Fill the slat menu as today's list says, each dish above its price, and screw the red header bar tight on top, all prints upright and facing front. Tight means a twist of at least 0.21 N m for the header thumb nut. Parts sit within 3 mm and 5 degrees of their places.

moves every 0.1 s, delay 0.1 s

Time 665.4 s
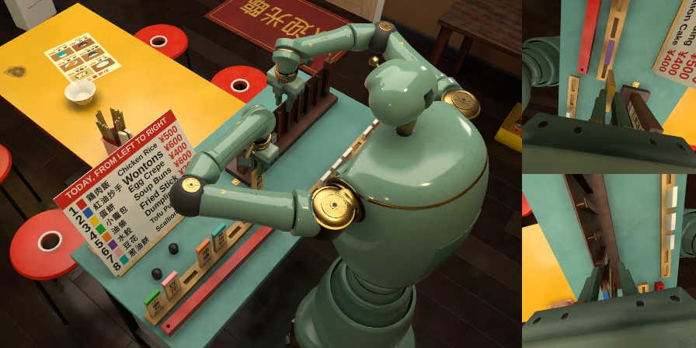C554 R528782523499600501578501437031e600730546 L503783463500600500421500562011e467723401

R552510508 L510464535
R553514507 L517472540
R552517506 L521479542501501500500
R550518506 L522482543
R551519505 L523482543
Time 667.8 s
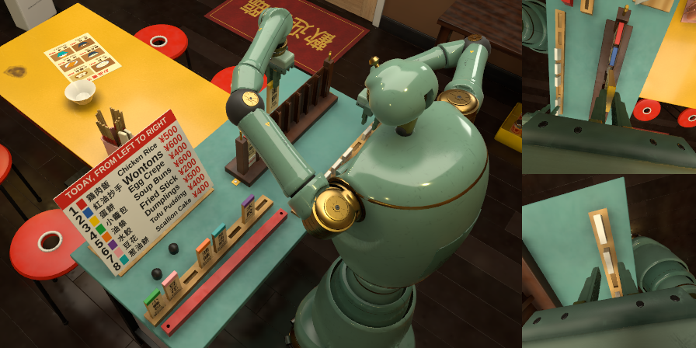C554 R597816534500600500577500437031e667745546 L514758520500600500422500563011e495711451

R500509499 L500525499
R500511500 L500530500
R500510500500501500500 L501532500
R501508500 L501540499500500501500
R500507500 L500547499
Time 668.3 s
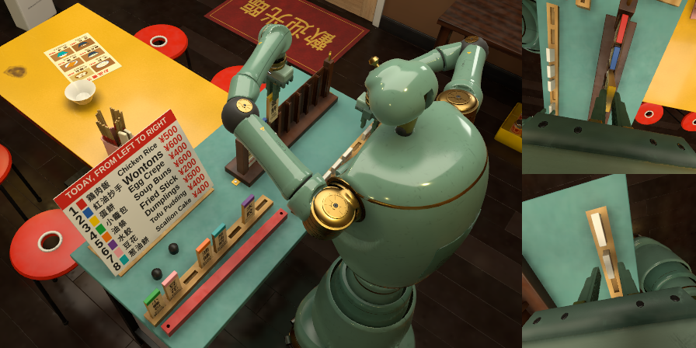C554 R597821534500600500577500436031e666747547 L515776520500600499422500563011e491721452

R500507499 L500542500500500500500
R500506499 L500531500
R500504500 L500517499
R500501500 L500504499
hold
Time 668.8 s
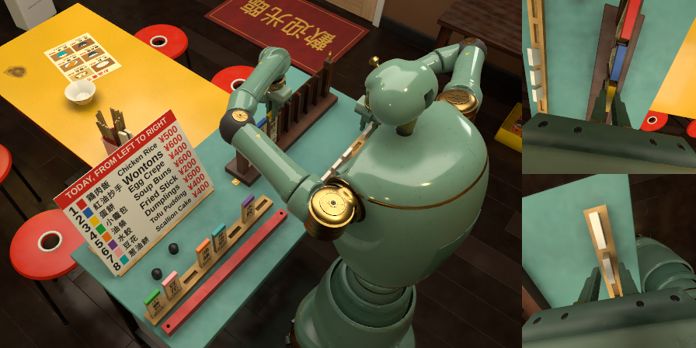C554 R597824534500600500577500436031e665748547 L515790520500600500422500563011e490730452

R500499499500500500469 L500499499500500500520
hold
hold
hold
R501498500 L501498500
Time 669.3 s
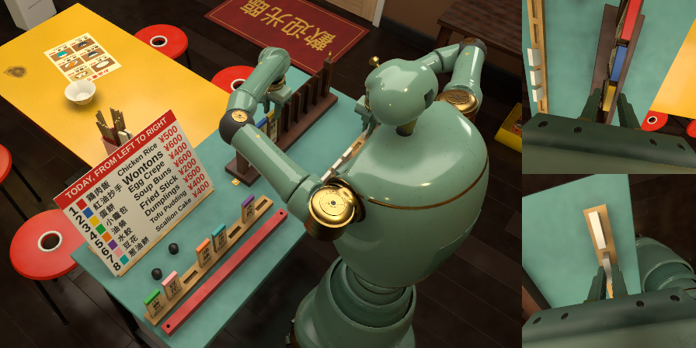C554 R597824534500600500577500436011e665748547 L514790520500600500422500563031e490730452

R500488500 L501489500
R498476500 L500480497
R491465501 L498479483
R481459502 L496484468
R468463498 L493492456
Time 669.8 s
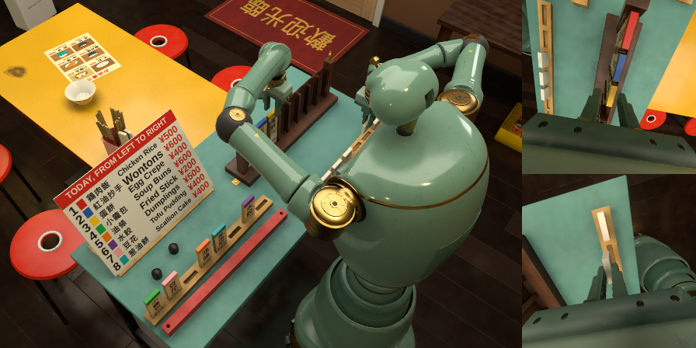C554 R593809534500600500577500436011e663743548 L514782513499600500422500563031e485724446

R458469495 L492499449
R453473494 L488502447
R453474493 L485502448
R454474493 L481503450
R453474493 L476505450
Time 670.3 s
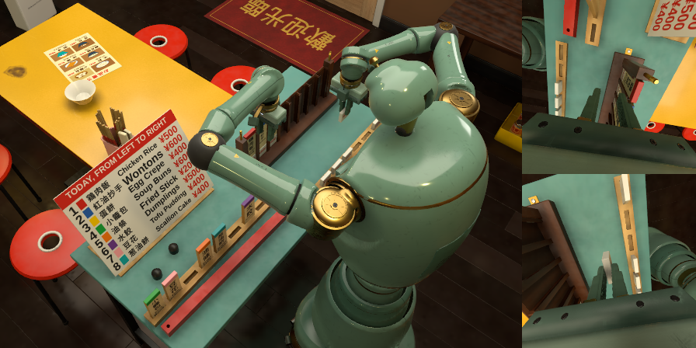C554 R568793531501600500577499436011e637737554 L507783485499600500422499563031e471723422

R452474493 L473506452
R453474493501499501500 L472506453
R453474494 L471506454
R452476496 L471506453
R451481501 L471507453
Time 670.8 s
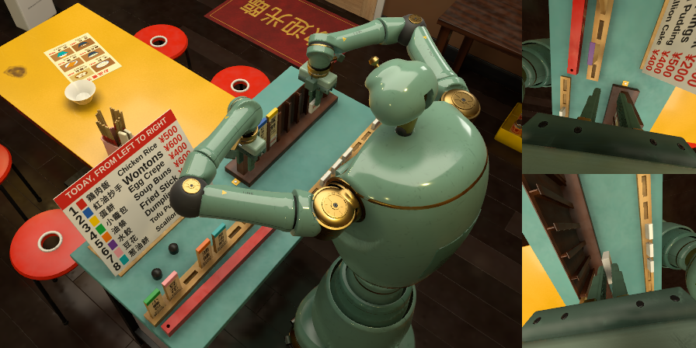C554 R542779527501600500577499437011e610729549 L491786460500600500422500563031e466728391

R452487506 L472507454
R459494510 L472506454
R469499512 L471505454
R483501508 L471505453
L472506453
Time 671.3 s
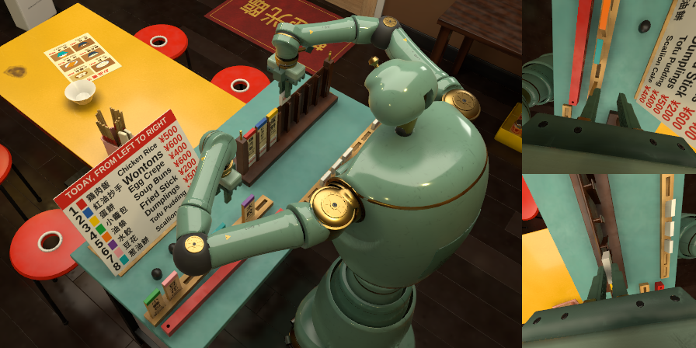C554 R522776530500600500578499437011e593726541 L475789434500600500422500563031e473736362

L472506453
L471506453
L471506454499500500500
L471506454
L471506453
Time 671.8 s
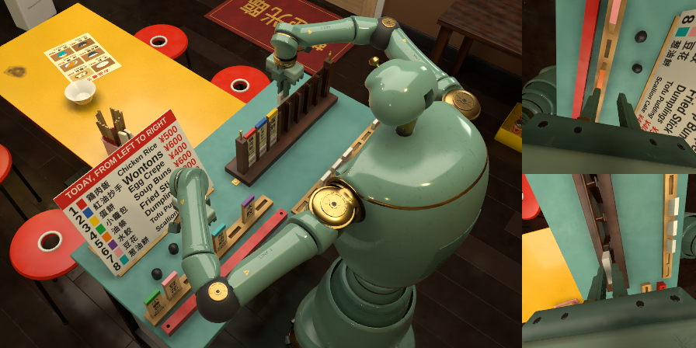C554 R522776531500600500578500437011e593726541 L460792409500600500422500563031e486741342

Re500501500 L472506454e521509480
L472506453e519510483
L472506454500500500500e517507487
L473506455e513506492
L473506457e508506495
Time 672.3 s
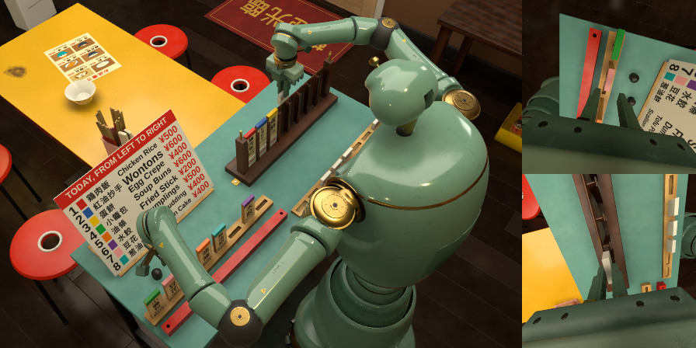C554 R522776531500600500578500437011e594726541 L444796384501600501422500563031e496745333

L477505462e505505497
R500500500500500499500 L483503471
L490502484
L497500495
hold
